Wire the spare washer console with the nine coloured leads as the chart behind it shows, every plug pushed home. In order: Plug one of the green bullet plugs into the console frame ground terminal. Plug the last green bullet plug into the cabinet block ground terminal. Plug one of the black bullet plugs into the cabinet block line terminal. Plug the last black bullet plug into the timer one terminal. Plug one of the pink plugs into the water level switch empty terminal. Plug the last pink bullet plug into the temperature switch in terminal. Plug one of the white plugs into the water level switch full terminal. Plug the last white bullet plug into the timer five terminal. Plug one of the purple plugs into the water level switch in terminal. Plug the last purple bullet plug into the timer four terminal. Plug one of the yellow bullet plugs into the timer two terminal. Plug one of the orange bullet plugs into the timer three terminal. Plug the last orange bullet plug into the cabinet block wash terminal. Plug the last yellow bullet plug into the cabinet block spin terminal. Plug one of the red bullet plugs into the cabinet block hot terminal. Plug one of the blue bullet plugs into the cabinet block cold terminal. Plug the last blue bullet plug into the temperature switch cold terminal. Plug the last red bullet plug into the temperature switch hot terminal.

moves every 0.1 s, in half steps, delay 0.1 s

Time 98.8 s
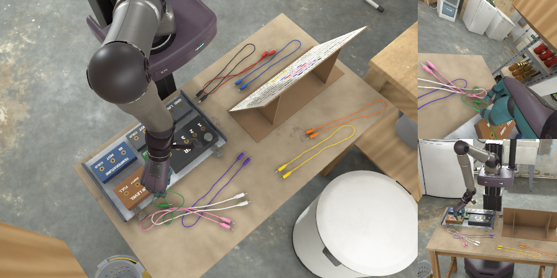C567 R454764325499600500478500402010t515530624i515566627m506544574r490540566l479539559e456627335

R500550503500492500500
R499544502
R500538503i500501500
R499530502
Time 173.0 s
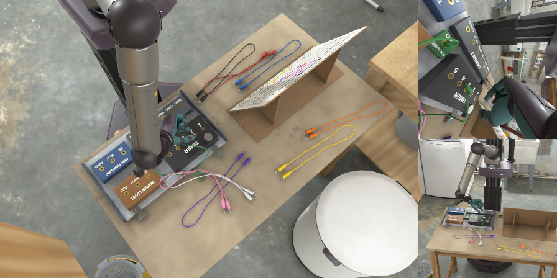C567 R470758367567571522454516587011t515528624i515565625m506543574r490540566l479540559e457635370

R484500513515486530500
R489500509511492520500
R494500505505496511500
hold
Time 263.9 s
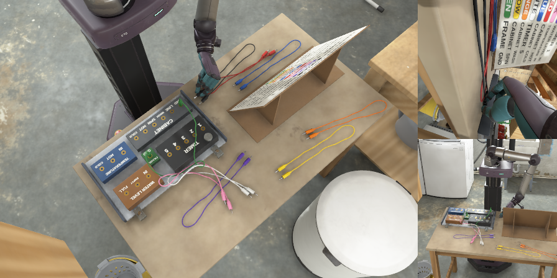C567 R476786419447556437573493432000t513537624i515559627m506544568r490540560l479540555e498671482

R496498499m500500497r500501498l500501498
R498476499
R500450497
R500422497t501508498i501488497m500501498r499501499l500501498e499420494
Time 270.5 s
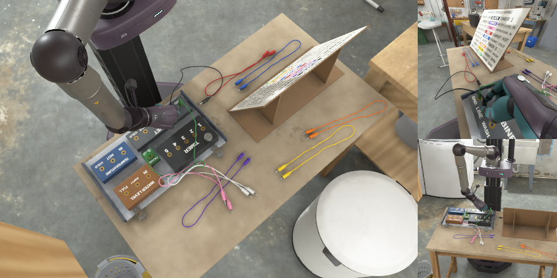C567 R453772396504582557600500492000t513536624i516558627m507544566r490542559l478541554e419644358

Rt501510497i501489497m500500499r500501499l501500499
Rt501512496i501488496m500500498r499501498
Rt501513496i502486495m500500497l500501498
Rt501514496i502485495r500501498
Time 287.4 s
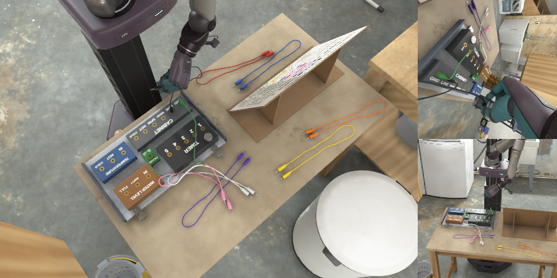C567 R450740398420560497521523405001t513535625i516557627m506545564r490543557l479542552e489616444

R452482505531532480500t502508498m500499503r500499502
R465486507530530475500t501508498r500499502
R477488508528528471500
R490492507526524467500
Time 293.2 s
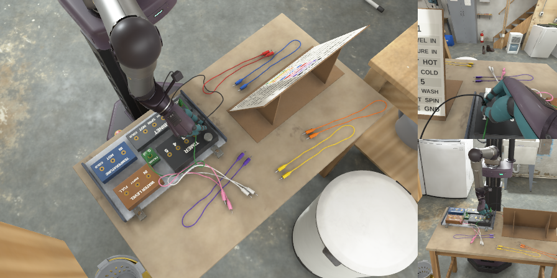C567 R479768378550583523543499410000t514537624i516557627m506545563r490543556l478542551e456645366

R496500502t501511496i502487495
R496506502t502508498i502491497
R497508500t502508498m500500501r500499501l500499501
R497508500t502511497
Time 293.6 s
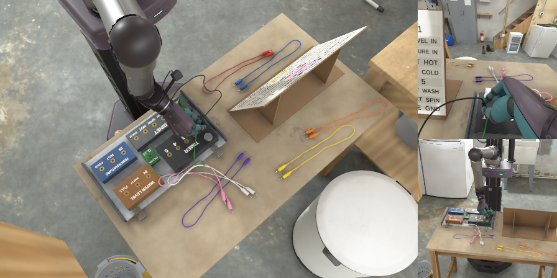C567 R479768378550583523543499410000t512536624i516557627m506545563r490543556l478542551e455645366

Rt501512496i501489497
Rt501513496i501488496
Rt501514495i502486495m500500499r500501499l501501499
Rt501515495i502484494
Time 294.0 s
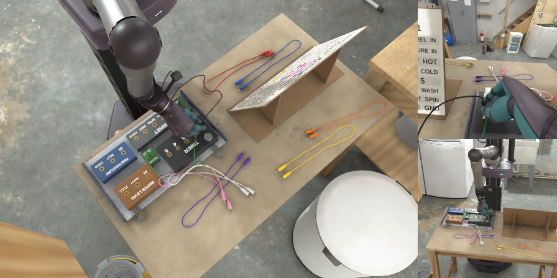C567 R479768378550583523543499410000t513537624i516557627m506545564r490542557l478541552e455645366

Rt502516495i503483494
hold
hold
R499506502t501515495
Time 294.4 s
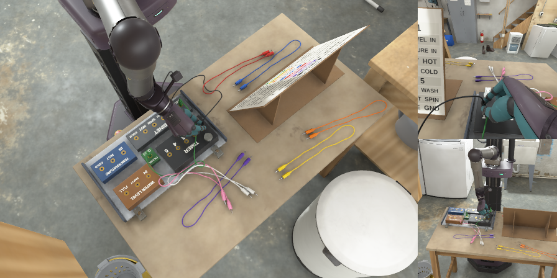C567 R479768378550583523543499410000t513537624i517557627m506545563r490543556l479542551e455645366

R499508502
hold
hold
hold
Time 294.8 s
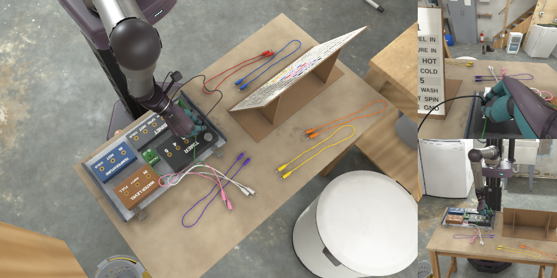C567 R479769378551583523543499410000t513537624i517557627m506545563r490543556l479542551e455646365

R500506503t503518493i502481493
Rt503520492i502479492
R502506504i502479491
R502508504i501478491
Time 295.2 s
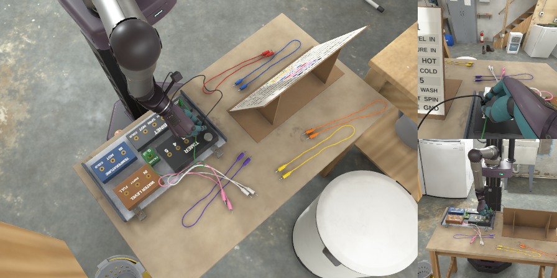C567 R479769378551583523543499410000t514538624i519557627m506545563r490543556l479542551e455646365

hold
R500506503t503511496i503485494
Rt504512495i503484493
Rt504513495i503483492
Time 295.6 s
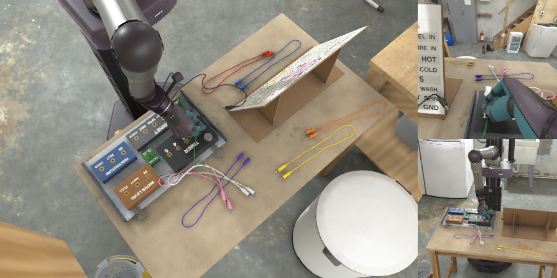C567 R479770378550583523543499410000t513543622i517551625m506545563r490543556l479542551e456647365

Rt503514495
hold
hold
hold
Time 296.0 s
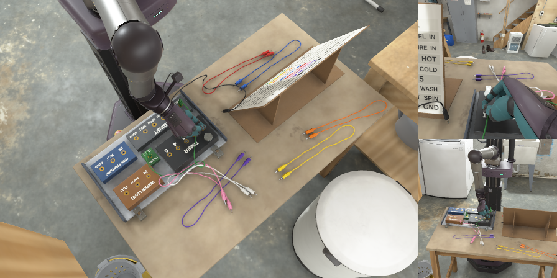C567 R479770378550583523543499410000t513542623i518550625m506545563r490543556l479542551e456647365

Rt503505498i501493497m500501498r499501498l499501498
Rt502499500i500499500m500501499r499501499l500500499
Rm500500502r500499501l500499501
Rt501499499i500499499m500499504r500499502l500499501
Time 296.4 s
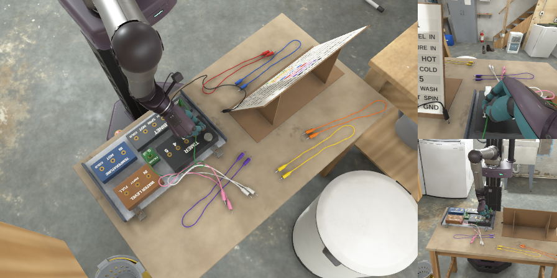C567 R479770378550583523543499410000t514541623i517551625m506545562r490544555l478543550e456647365

R494486498t501498500i500501500m500499504l500499501
R488470496t501493501i499508501m500499506r500498506l501498505
R483446493t501489501i499514501m500500506r500499504l501499505
R480428493t500490501i498512500m500500506r500498507l501499504
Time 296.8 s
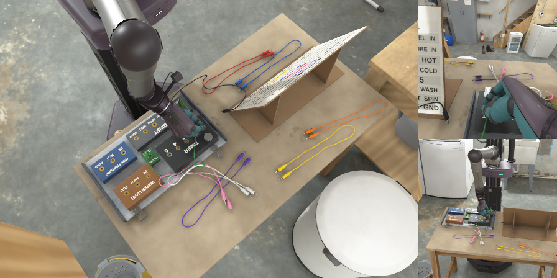C567 R479768378550583523543499410000t514538623i517554626m506544567r490542558l478540552e455645365

R491424499508494503500m500500505r500499505
R504434508514488508500t500498500i499503500r500499503l500500502
R519458518523482516500r500500502l500500502
R528480527528478522500
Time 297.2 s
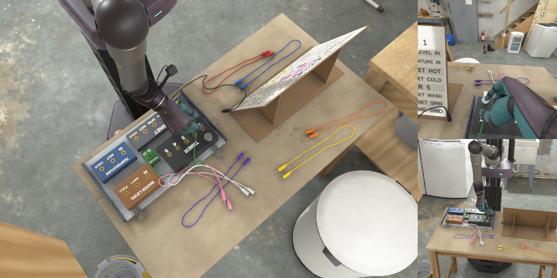C567 R477757377548583527545503411012t514528624i515565626m506544574r490540565l478540557e452631370

R532496530531478529500l500500502e520442548
R534504531529480535500e522452545
R534506531524486539500l501500501
R531508532522492542500
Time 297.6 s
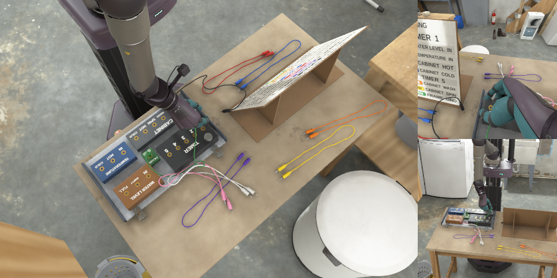C567 R482755383531583546553525419012t515528624i515566626m506544574r490540566l478540559e454620378

R530506531516498546500
R528506530510502549500
R525506527503508548500
R524506529496512547500
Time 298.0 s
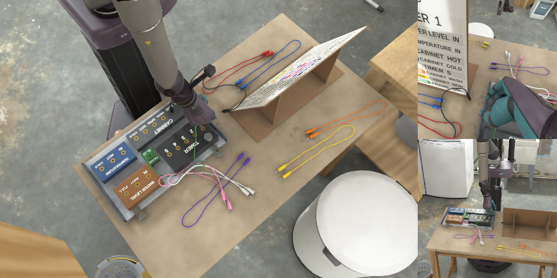C567 R486757388509582556546547425012t515528624i515566626m506544574r490540566l479540559e456615383

R523506526490516545500
R520506527484518543500e577498564
R520506524479522539500e589500582
R517504524475524536500e590504591
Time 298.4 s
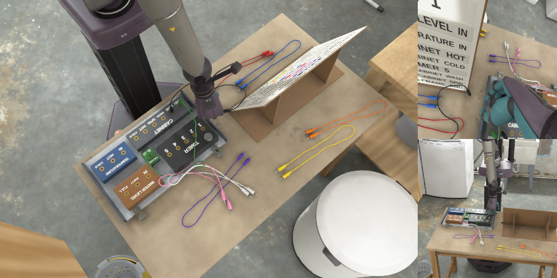C567 R490758393491584553526553420012t515528624i515566626m506544574r490540566l479540559e464614390

R517504522471526531500
R515504520467526526500t501501501
R514504518463526521500
R514504518463526518500t500501500
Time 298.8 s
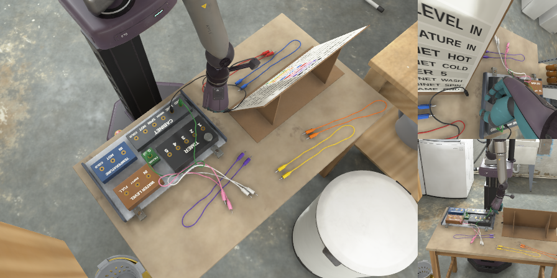C567 R493759396482589542504543410012t515528624i515566626m506544574r490540566l479540559e478615405

R513504516461526514500
R511504515459526510500
R510504517457524506500
R508504516458524504500
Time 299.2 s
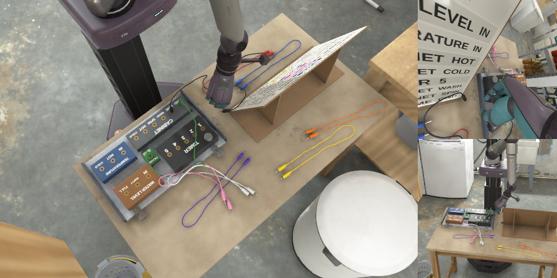C567 R495760398479595524486521403011t515529624i515566626m506544574r490540566l479540559e489619423

R506512512466518503500e534542566
R504522508
R500524503
hold
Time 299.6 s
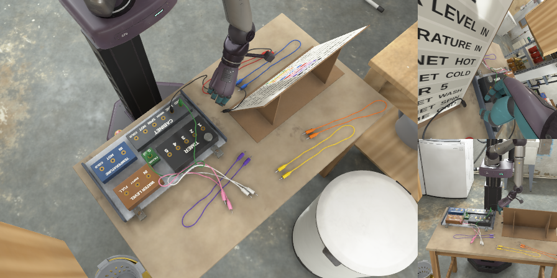C567 R497762399478597507475501403011t515529624i515566626m506544574r490540566l479540559e496625435

hold
hold
hold
R504518501496498495500
R511538498494498491500
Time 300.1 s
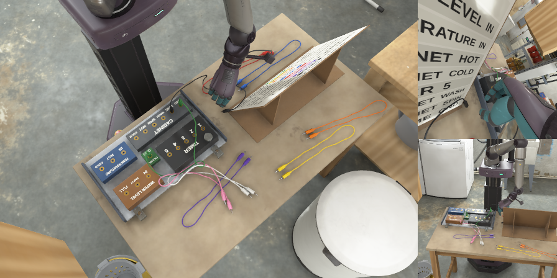C567 R497764399478597506475500403011t515529624i515566626m506544574r490540566l479540559e497627436

R514558498491496489500
R511564498490496486500
R506560499493496490500
R502552501
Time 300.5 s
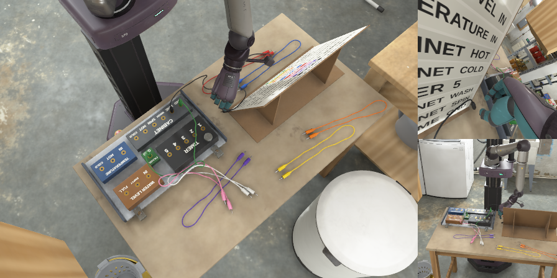C567 R499772399483599502476498403011t515529624i515566626m506544574r490540566l479540559e501636442

R498542499
R497534500
R498526499
R497516500
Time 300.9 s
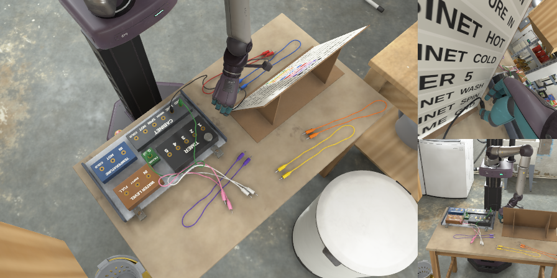C567 R500781399486599500477497403011t515529624i515566626m506544574r490540566l479540559e504644446

R497508500
hold
hold
Rt500504500i500495500
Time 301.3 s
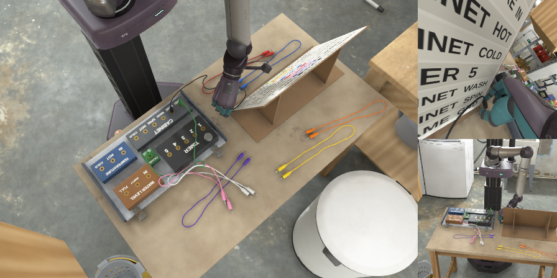C567 R500783399486599500477497403011t515529624i515566626m506544574r490540566l479540559e504647446

hold
Rt500504500i500494500
Rt500504500i501494500
Rt500504500i501494500
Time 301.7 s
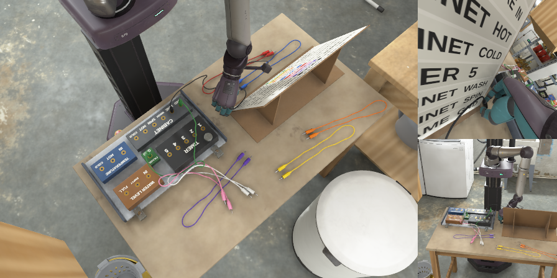C567 R500783399486599500477497403004t515533624i515560626m506544574r490540566l479540559e504647446

Rt500504500i501494500
Rt500503499i500495498m500500499
Rt501507497i502491496m500500497r500500497l500500498
Rt501509497i502491496
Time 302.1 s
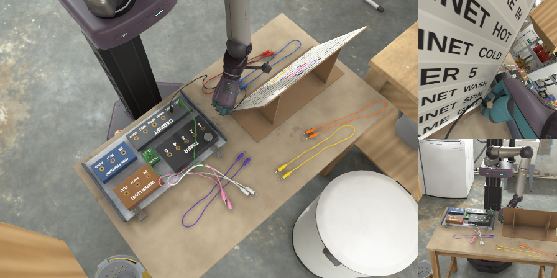C567 R500783399486599500477497403002t515534625i516557626m506544574r490540566l479540559e504647446

Rt501510497i501490497m500500497r500500497l501500497
Rm500500497r500500497
Ri501490497m500500497r500500497l501500498
Rm500500497r500500497l500500498
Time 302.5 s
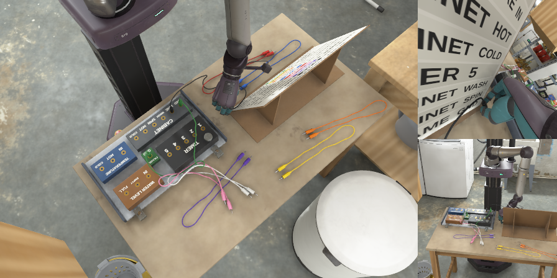C567 R500783399486599500477497403001t515534624i516557626m507544569r490540562l479540556e504647446

hold
Rm500500497r500500497l500500498
R497490500
R497474500m500500497r500501498l500501498e493474493
R497450500e485450490
R497428500m500501497r500501499l500501499e476428488
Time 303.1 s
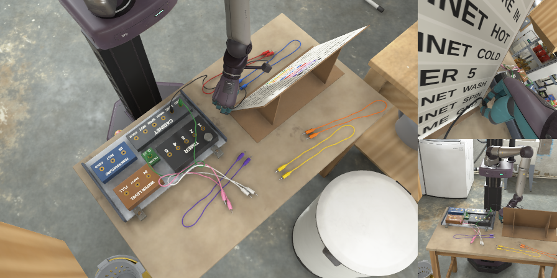C567 R500781399486599500477497403001t515534624i516556626m507544565r490540558l479540553e504645446

R495406494e466408486
R490388486r499501499l500501499e453394479
R478388462502504501500
R461404433506512502500
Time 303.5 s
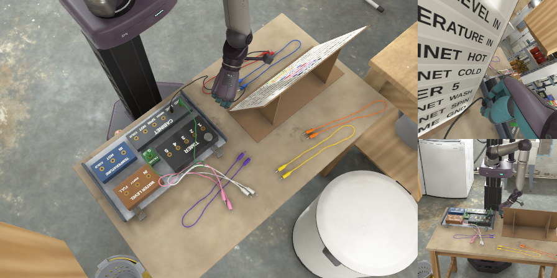C567 R500767398486599500477497403002t515534624i516556626m507545563r490541557l478541552e499631444

R441432404509518504500r500501499
R425458391514520505500
R411478388514518505500e460474391
R400490395515516503500e459484392
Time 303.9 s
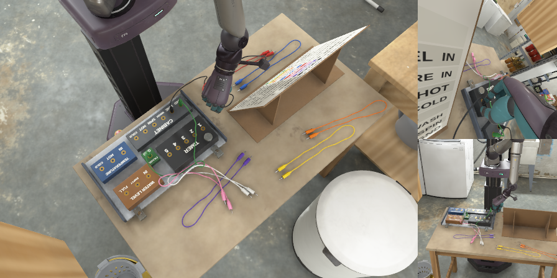C567 R492754385484599506470501405002t515534624i516556626m507545563r490542556l478542551e491618431

R388494406515514503500e455488397
R380496417516510502500e451488404
R370498430517508500500e443488408
R363498444520504499500
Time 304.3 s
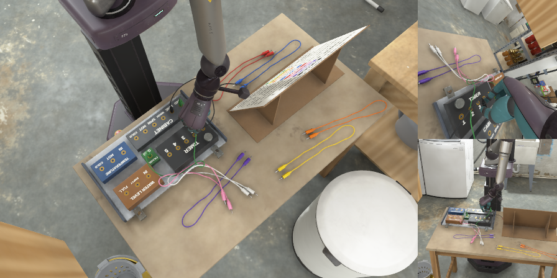C567 R474753368483597516462508408002t515534624i516556626m507545563r490542556l478542551e483616413

R358498465522502496500
R355496483526496491500
R361496502528492485500
R376496523528486478500
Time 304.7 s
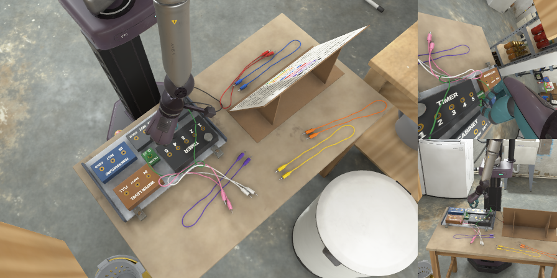C567 R451753361485595529461521410002t515534624i516556626m507545563r490542556l478542551e471613398

R407496537525480471500
R442496544521476466500
R477496543517474463500
R503498537512472459500e446494476
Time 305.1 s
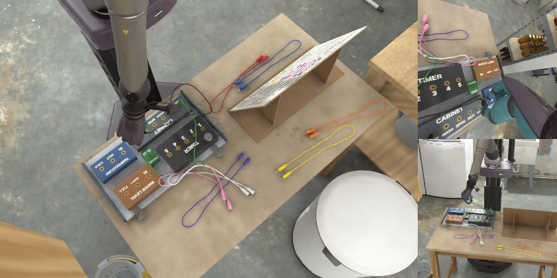C567 R435752366495591542474539412002t515534624i516556626m507545563r490542556l478542551e454609388

R524498532506472457500e476504483
R539498528501472457500
R550498523497474459500
R556498518494474459500
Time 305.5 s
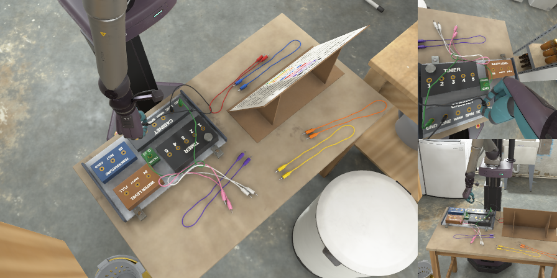C567 R438752372509588547499547412002t515534624i516556626m507545563r490542556l478542551e447608385

R564498513493474458500
R571498511491474457500
R572498509488474457500
R575498509487474459500
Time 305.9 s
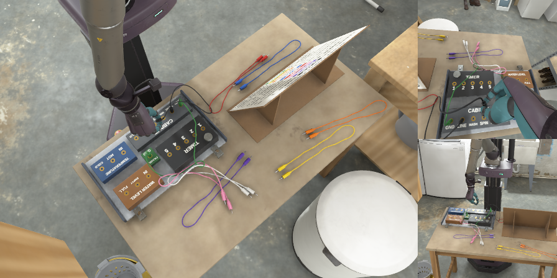C567 R449751374522586546524541412002t515534624i516556626m507545563r490542556l478542551e446611381

R576498507486474458500
R576500507486474458500
R573500508484476460500
R569502510485476460500
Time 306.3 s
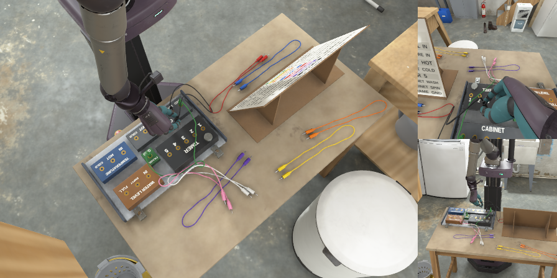C567 R462751376535582544546526415002t515534624i516556626m507545563r490542556l478542551e445617376

R563510508483476461500t502509497r500501500
R559518510484478464500
R549536507488484472500
R534558507e512588462
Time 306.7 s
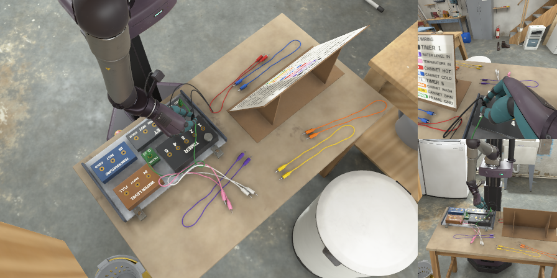C567 R474752377547577543561507421002t516534624i516556626m507545563r490543556l478542551e445627369

R519568504e515586469
R508564503
R502546501498500499500
R498526503
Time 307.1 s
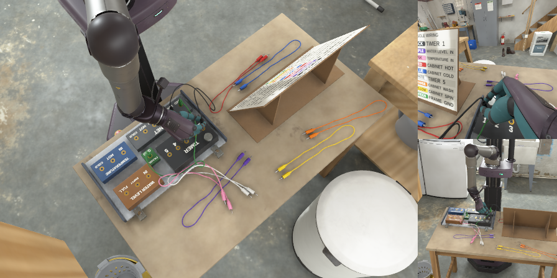C567 R479762377551575543564500423002t516534624i516556626m507545563r490543556l478542551e446641364

R499510502
hold
hold
hold
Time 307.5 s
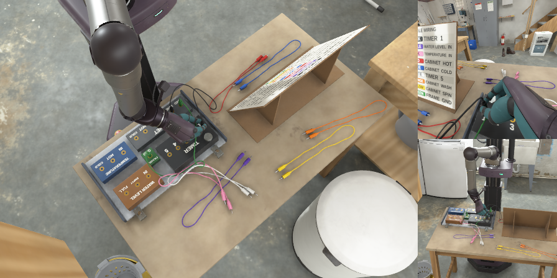C567 R479766377551575542564499424002t516534624i516556626m507545563r490543556l478542551e446644362

R499508502503500500500
R500514500
R500516500
R500512500
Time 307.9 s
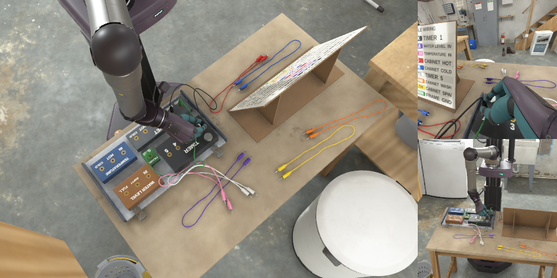C567 R479767377551575543564500424002t516534624i516556626m507545563r490543556l478542551e446645362

R499508502
R499506502
hold
hold
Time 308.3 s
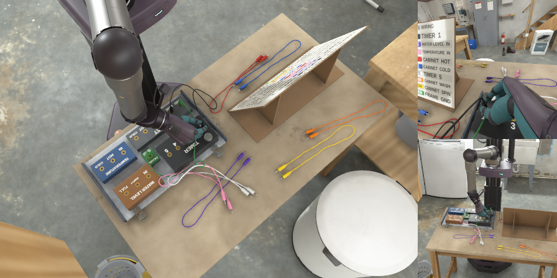C567 R480769377551574543564500424001t516534624i516556626m507545563r490543556l478542551e446647362

hold
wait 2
R499502502
hold
Rt499509498
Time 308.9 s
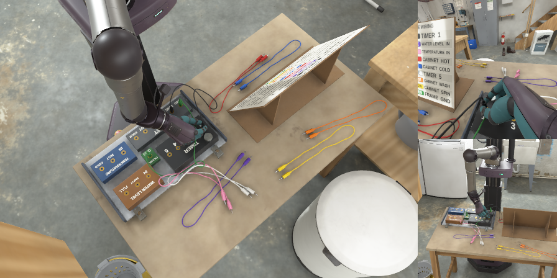C567 R480769377551574543564500423001t516534624i516556626m507545563r490543556l478542551e446648361

hold
hold
hold
R497496500
